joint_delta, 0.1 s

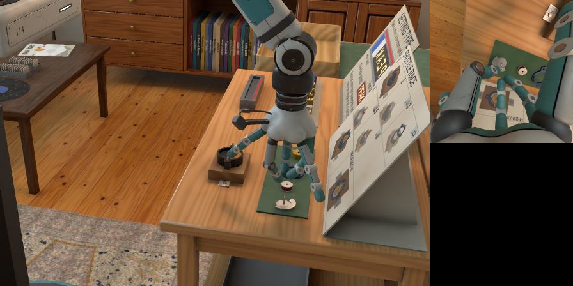R joints 0 62 77 0 41 -59, 689 3 80, 0 0 -100, 51 86 0, 12, tips 0 -17 146, 112 -37 130, 8 10 146, -8 10 146, -112 -37 130. Torso joints 862. Camera 783 -991 661, -21 86 -46, 97 25 3

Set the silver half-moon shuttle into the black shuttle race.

R497518484502498509496t500505499i501500500m498499499r502499499l499500500
